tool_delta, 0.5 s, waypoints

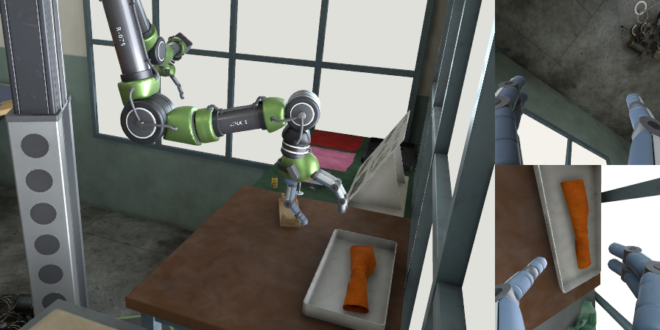R 189 442 895, 52 83 -20, 77 -56 -30, 81, tips 0 -50 145, 12 48 147, -12 48 146. L -345 429 1961, 0 100 0, -97 0 -24, 126, tips 0 75 145, 12 -74 147, -12 -74 147. Base. Camera 593, 2 35 94, 100 -5 0

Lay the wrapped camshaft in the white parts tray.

R500490462497500500500t500500500i500500500m500501500 L500500500500500500500 B500500500
